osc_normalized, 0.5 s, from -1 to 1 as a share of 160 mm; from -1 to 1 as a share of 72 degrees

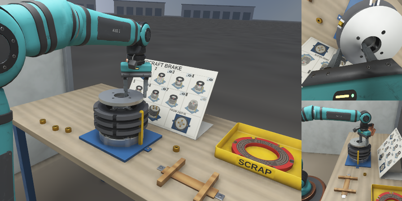R 666 -113 190, 0 0 -100, -35 94 0, 61. Camera -147 -336 482, 92 18 -35, 21 -98 4

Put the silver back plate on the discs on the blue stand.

[0.002, 0.007, -0.042, 0.000, 0.000, 0.000, 0.08]
